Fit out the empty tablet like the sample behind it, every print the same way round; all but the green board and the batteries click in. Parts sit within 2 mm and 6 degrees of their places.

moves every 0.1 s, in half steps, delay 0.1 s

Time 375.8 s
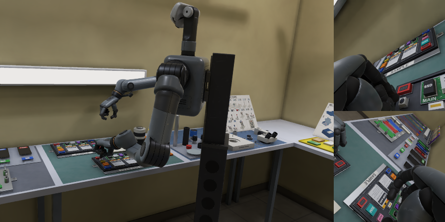C512 R423608650500600500424500435016t517524607i526569609m506544574r487540567e523544698 L430640588467592520578539452000t523456580i524448625m506456575r487460567e499590482

L512512482
L499514497
L497514501
hold
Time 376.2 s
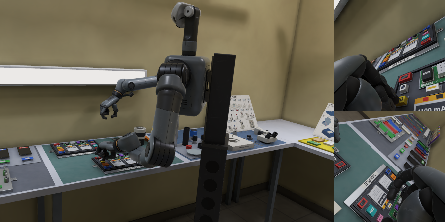C512 R423607650500600500424500435016t517524607i526569609m506544574r487540567e523544698 L432643584467592520579539453000t523457581i523453624m506456575r487460567e501590481

Li500499501
Li500498501
L500504500i500501500
hold
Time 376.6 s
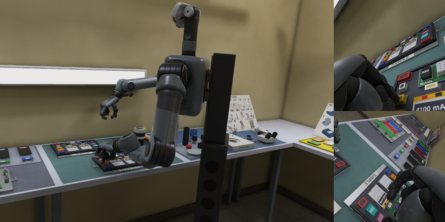C512 R424607650500600500424500435016t517524607i526569609m506544574r487540567e523544698 L432643584467592520579539453000t523456581i524451624m506456575r487460567e501590481

L500514500
L501530498
L501534498
L500532496496500498500
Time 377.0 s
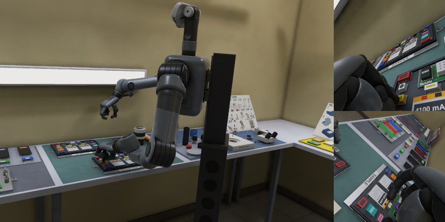C512 R424607650499600500424499435016t517524607i526569609m506544574r487540567e523544698 L432643584465591521579541453000t523456581i524452624m506456575r487460567e502590482

L498510499
L498480499i500501500
L511474479496498498500i500502499e504486475
L533486452500496500500e527474458
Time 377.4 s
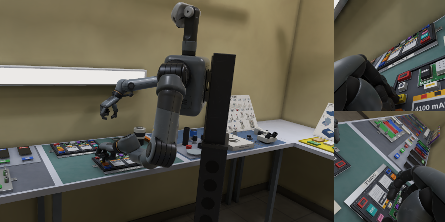C512 R423608650500600500424500435016t517524607i526569609m506544574r487540567e523544698 L432641583466592520579539453000t523456581i524452624m506456575r487460567e502589479

L534504453500496500500
L516512479
L499524497
L496538500
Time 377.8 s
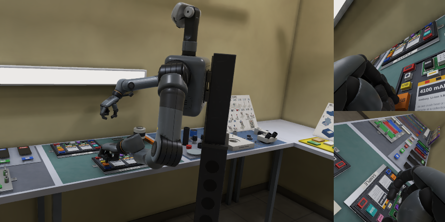C512 R424607650500600500424500435016t517524607i526569609m506544574r487540567e523544698 L438642576466592519580539455000t523456580i523453623m506456575r487460567e506586476

L499534497i500497502
Li500496502
L502512496
L498482499496498498500
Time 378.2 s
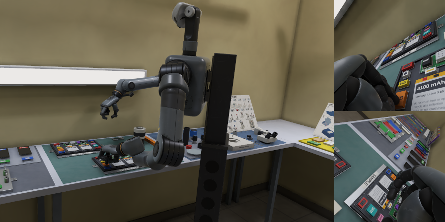C512 R424607649499600500424499435016t517524607i526569609m506544574r487540567e523544698 L438643576465592521580540455000t523456581i524452624m506456575r487460567e507586476

L506474480497496501500i500501500e507484479
L526486451499492502500e527468462
L531504451500492500500e531472471
L515510476e516490491
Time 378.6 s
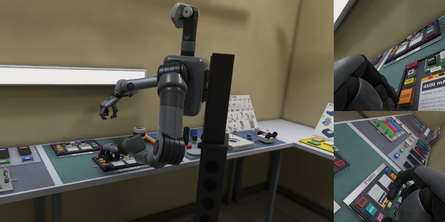C512 R423607650500600500424500435016t517524607i526569609m506544574r487540567e523544698 L441641569465592518582539458000t523456581i524452624m506456575r487460567e511582470

L500524496
L496538500
L498534499i500501500
hold
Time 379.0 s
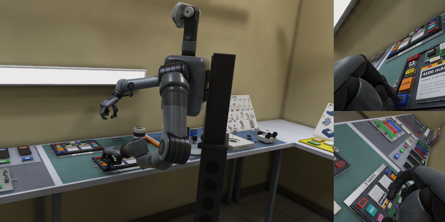C512 R424607650500600500424500435016t517524607i526569609m506544574r487540567e523544698 L441643568464591519582541459000t523456580i523455623m506456575r487460567e513582471

L501510498i500498501
L498480499
L496456503
L501444503i500501500e490486485
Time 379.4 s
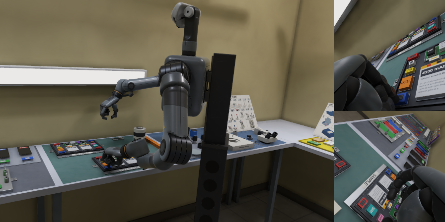C512 R423608650500600500424500435016t517524607i526569609m506544574r487540567e523544698 L442640568465592518582539459000t523456581i524452624m506456575r487460567e513581470

L504442500
L503436499
L498442499
L498458499
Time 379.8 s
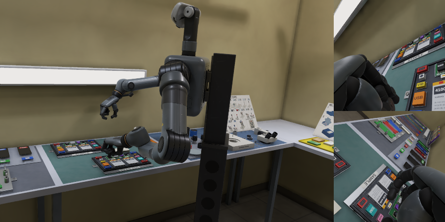C512 R424607650500600500424500435016t517524607i526569609m506544574r487540567e523544698 L442627568465592518582539458000t523456581i524453624m506456575r487460567e511578466

L500476500
L502490501
hold
hold
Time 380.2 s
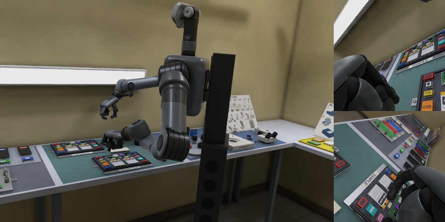C512 R424607650500600500424500435016t517524607i526569609m506544574r487540567e523544698 L442623568465592518582539458000t523456581i523453624m506456575r487460567e511577466

hold
Lt500499504i500495502m500500502
Lt499503520i502479505m500498516r500501508
Lt496522539i504462504m500482537r500495532
Lt495546537i504455499m500451544r498464551
